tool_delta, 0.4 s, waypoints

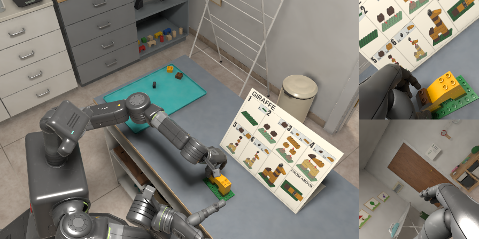R 120 750 333, 97 -6 25, 24 -10 -96, 96, tips 15 -12 123, 21 106 124, 4 106 125, -13 107 122, -28 104 102. L 141 1090 701, -1 100 -1, -81 -2 -59, 29, tips 15 -16 124, 15 -77 125, 7 -44 72, -10 -41 63, -22 -39 56. Base. Camera 1174, 0 75 66, 100 0 0

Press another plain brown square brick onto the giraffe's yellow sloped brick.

R500500500500500500500t500500500 L498500501500500500501t500500500i500500500m500500502r500500503l501500502 B500500500
